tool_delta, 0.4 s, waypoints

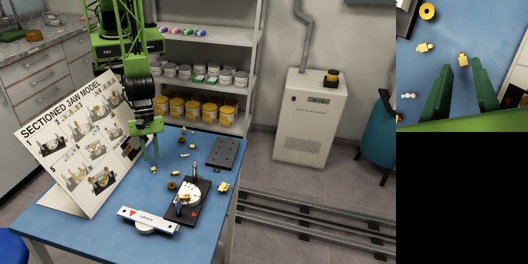R -156 611 717, 14 88 -46, -96 0 -29, 28. Base. Camera 1513, 0 57 82, 100 1 0

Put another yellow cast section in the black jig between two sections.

R490498532500502500500
